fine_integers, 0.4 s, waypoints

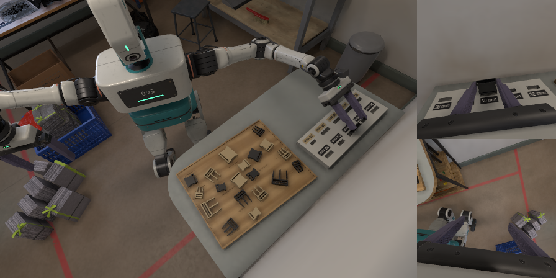R 330 -350 232, 0 0 -100, 0 -100 0, 128. L 402 741 82, 78 39 -50, 45 -89 0, 57. Base. Camera 746 157 833, -50 2 -87, 23 97 -11
33008,-35005,23188,-31408,8,12,12800,40152,74110,8239,-24664,-5818,-14301,5704,0,0,0

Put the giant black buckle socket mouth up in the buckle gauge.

33005,-35005,23183,-31408,7,14,12800,40081,74097,7257,-24680,-5826,-14288,4728,0,4,2
